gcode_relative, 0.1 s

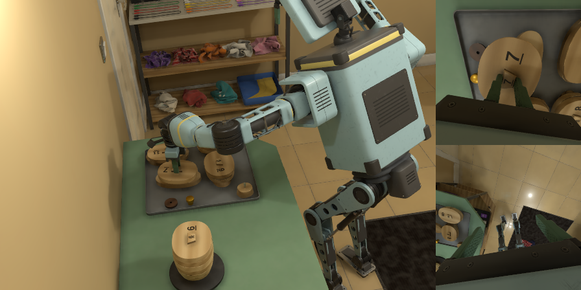R 513 -102 463, 0 0 -100, 0 -100 0, 110. L 366 636 114, 0 1 -100, 72 -69 0, 25. Base. Camera -1004 1352 1395, 66 -44 -61, -60 -79 -8

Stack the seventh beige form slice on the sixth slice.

T2 G91 G1 X-16.2 Y8.1 Z7.8 A0.4 B-0.1 C-4.2 S0.0
